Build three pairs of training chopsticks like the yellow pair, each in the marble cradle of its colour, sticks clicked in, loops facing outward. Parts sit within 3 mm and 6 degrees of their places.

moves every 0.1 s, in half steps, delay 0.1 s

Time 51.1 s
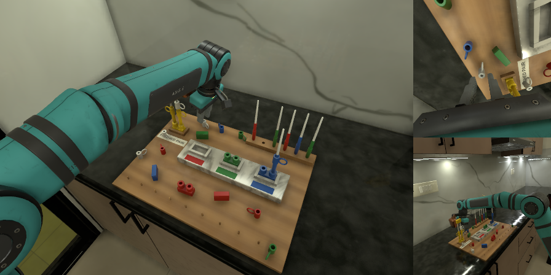C546 R487635402484598513438500421026

R497526500
R497518500
R497508500
R499502498
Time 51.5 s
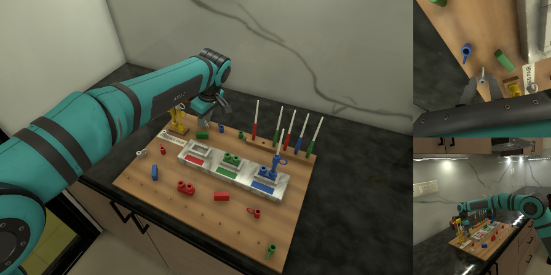C546 R487640402484598513438500421026

hold
R499498498500500500474
hold
hold
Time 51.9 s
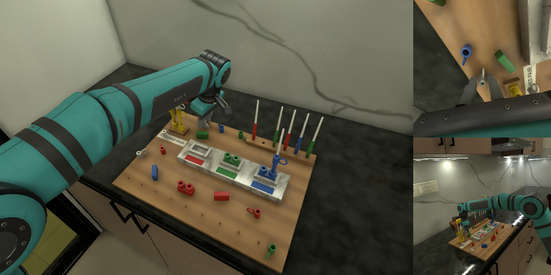C546 R487641402484598513438500421018

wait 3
R500490497
R503480495
R517454489500498500500
R531428481500494500500
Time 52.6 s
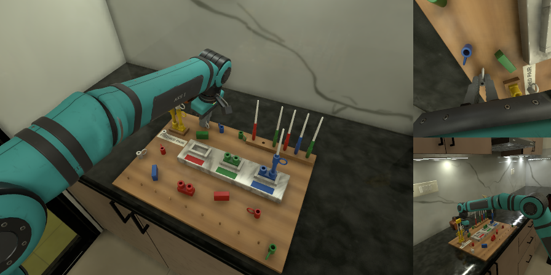C546 R488640402484598513438500421014

R555408467500488500500
R571398448500484500500
R579396429499482498500
R574394414499480498500
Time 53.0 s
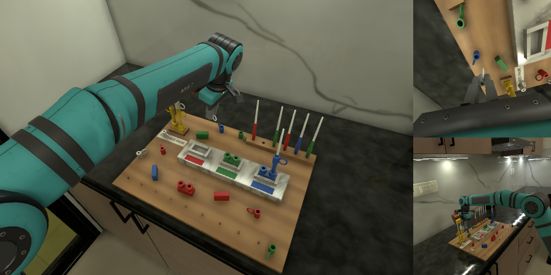C546 R496627397483598512443500418014

R566396407499480498500
R561398401499480498500
R560398399500480500500
R559396398500480500500
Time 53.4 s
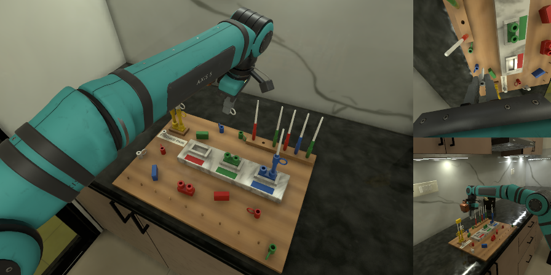C546 R508609382482598510453500412014

R559396399500480500500
R560398400497480499500
R558398402497480499500
R558398400498480501500
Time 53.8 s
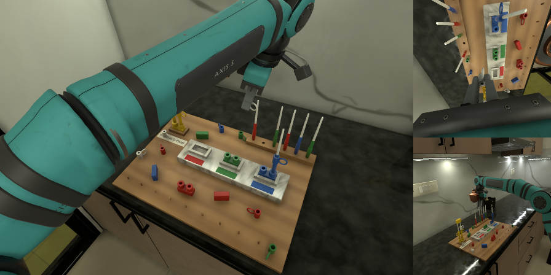C546 R519592365481598508464501407014

R560404398500480500500
R558420400500480500500
R546476420500484500500
R528534448498488500500
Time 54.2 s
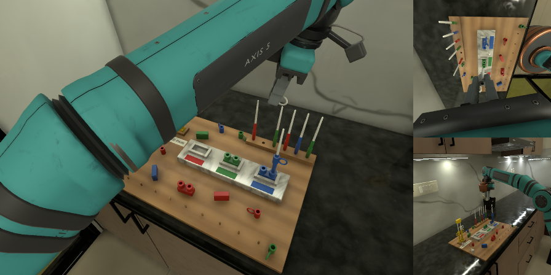C546 R530575347480598506475501403014

R513568475
R502562489
R499538496
R498518498
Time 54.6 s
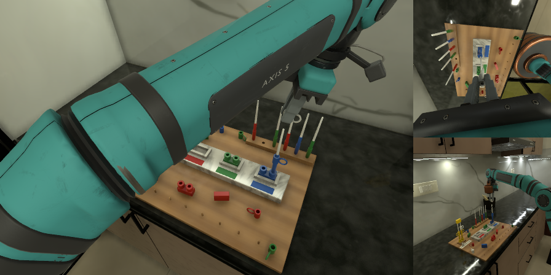C546 R534582341479598504481500402014

hold
R498500498
hold
hold
hold
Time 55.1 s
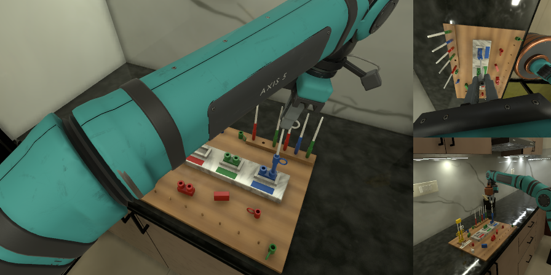C546 R534586341479598504481500402014

R498502498
R498508498502498500500
R498516498
R498524498
R498540498
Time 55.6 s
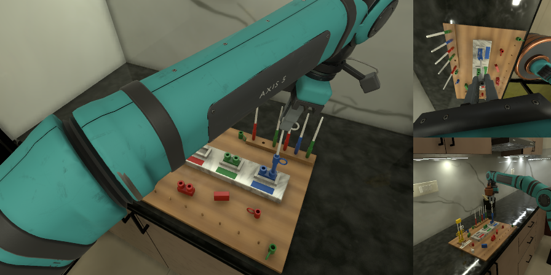C546 R534587341479598504481500402014

R498556498
R498570498
R496574499
R496568499
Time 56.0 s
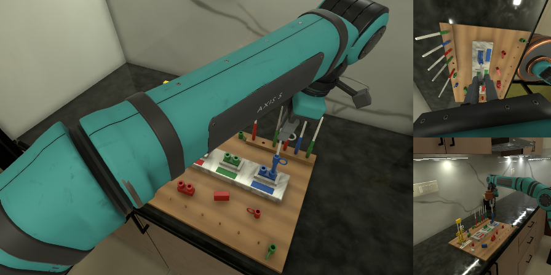C546 R534596341479598504482500402014

R496556499
R498538498
R498524498
R498510498
